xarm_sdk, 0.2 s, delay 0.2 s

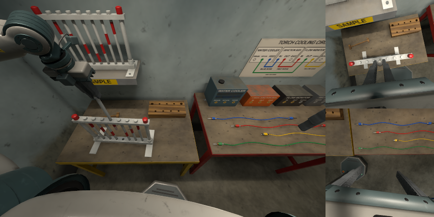R 410 -537 481, 0 0 -100, 0 -100 0, 128. L 441 366 495, 24 3 -97, 10 -99 0, 20. Base. Camera 130 11 826, 64 10 -76, 15 -99 0
right.set_servo_cartesian([410.4, -536.7, 481.3, -180.0, 0.1, 0.0])
right.set_gripper_position(850)
left.set_servo_cartesian([441.3, 365.7, 494.6, 180.0, -14.2, 6.0])
left.set_gripper_position(134)
base.move(0.0, 0.0, 0.0)

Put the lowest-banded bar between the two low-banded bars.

right.set_servo_cartesian([410.6, -536.8, 481.1, -180.0, 0.1, 0.0])
left.set_servo_cartesian([440.3, 365.4, 380.9, 179.9, -14.2, 5.9])
left.set_gripper_position(3)
base.move(-0.1, 0.2, 0.0)
